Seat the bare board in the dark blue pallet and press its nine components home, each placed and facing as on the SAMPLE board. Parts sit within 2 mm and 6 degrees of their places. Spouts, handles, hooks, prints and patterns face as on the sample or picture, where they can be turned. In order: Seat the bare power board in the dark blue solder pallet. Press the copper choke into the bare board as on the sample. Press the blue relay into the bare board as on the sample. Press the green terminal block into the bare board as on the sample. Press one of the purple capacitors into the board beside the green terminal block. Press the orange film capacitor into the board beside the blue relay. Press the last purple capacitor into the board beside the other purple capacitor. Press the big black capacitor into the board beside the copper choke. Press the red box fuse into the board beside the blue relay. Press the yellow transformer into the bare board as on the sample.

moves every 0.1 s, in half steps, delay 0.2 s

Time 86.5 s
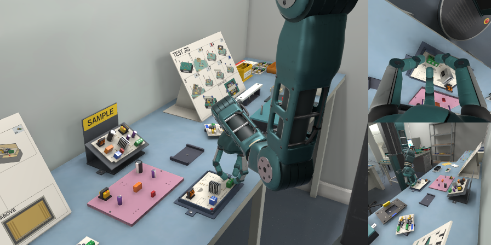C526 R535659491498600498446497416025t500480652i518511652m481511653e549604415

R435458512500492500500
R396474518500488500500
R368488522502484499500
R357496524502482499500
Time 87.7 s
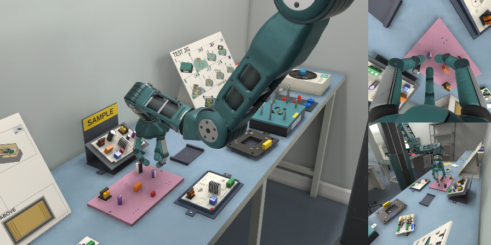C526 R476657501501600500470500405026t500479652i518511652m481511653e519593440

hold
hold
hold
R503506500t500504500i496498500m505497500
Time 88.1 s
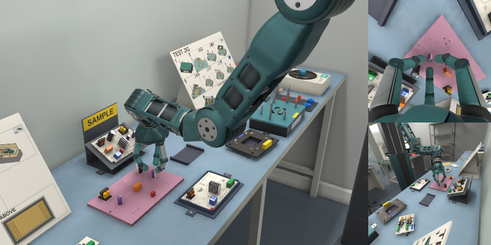C526 R476659501500600500470500405026t500479652i518511652m481511653e519593440

R503512500
R503516500t500504500i496498500
R500516500t500504500i496497500m505497499
R500512500t500504500i496497500m505497499
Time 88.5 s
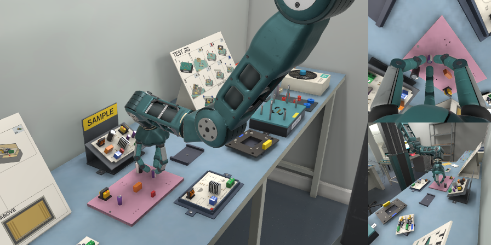C526 R476661501500600500470500405018t500483652i515509652m486508653e519593440

R500508500t500504500i496497500m505497500
Rt500504500i495497500m504498500
Rt500503498i495497497m505497497
Rt500509495i486492491m514492491
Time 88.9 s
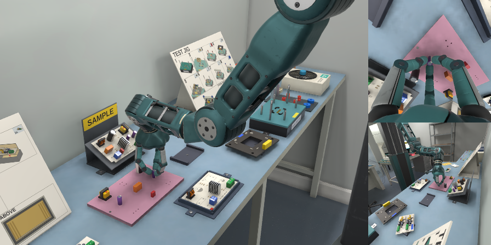C526 R476663501500600500470500405010t500487652i512507653m489506653e519593440

Rt500516490i478487483m522487483
Rt500517490i477487483m523487483
hold
R500498500
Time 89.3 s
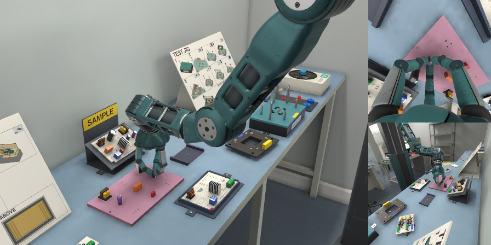C526 R476663501500600500470500405007t500488651i511506652m490506652e519593440

R500496500
R500490500
R500478500
R500464500
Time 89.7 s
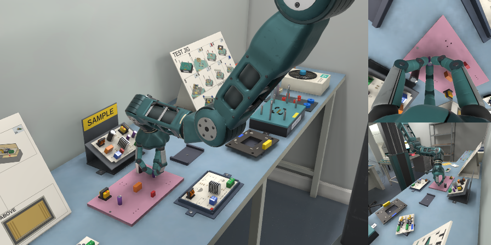C526 R476662501500600500470500405007t500488651i511506652m490506652e519593440

R502452499
R510448497
R535452492
R563462485
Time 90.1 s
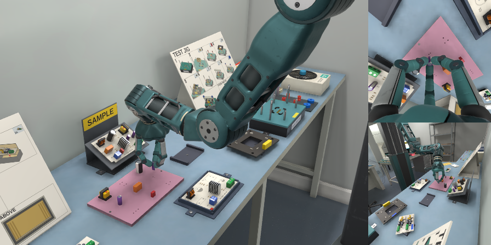C526 R477653500500600500470500405007t500488651i511506652m490506652e520594439

R596476476
R624488469
R637498466
R636502467
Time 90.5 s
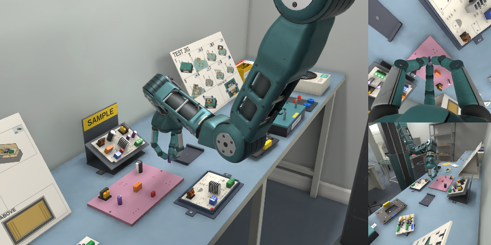C526 R496647496500600500470500405007t500488651i511506652m490506652e534601430

R618506471
R594514475
R555528486
R523542494
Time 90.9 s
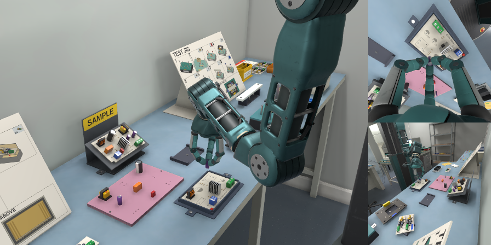C526 R521648489500600500470500405007t500488651i511506652m490506652e548604416

R507546499
R503540500
R500528500
R500514500
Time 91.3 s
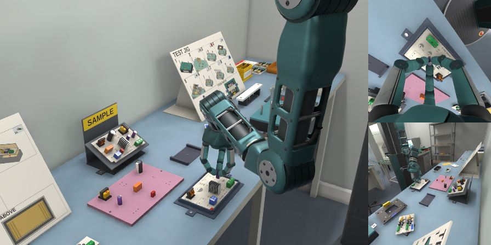C526 R524657488500600500470500405007t500488651i511506652m490506652e550605413

R500506500
hold
hold
hold
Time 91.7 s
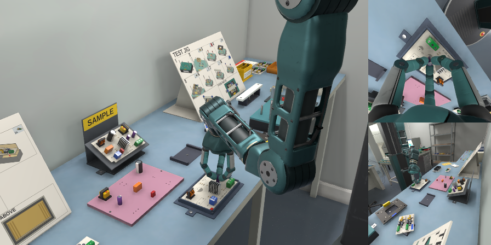C526 R524659488500600500470500405007t500488651i511506652m490506652e550605413

R497502500500500497500
R494506499
R496508501
R498506501
R500508500
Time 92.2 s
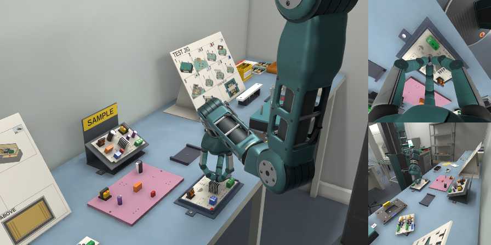C526 R523660488501600500470501405007t500488651i511506652m490506652e549604414

R502510499
R502514496
R502518496499500498500
R502518496t500515492i478488485
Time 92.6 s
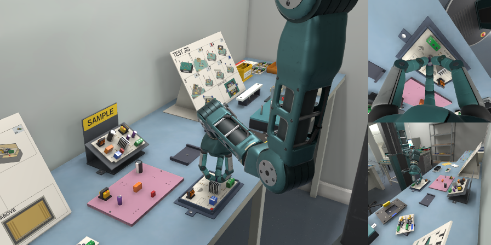C526 R523661489501600501470501405007t500488651i510506651m490506651e549604414

R502518496
Rt500516491
hold
hold
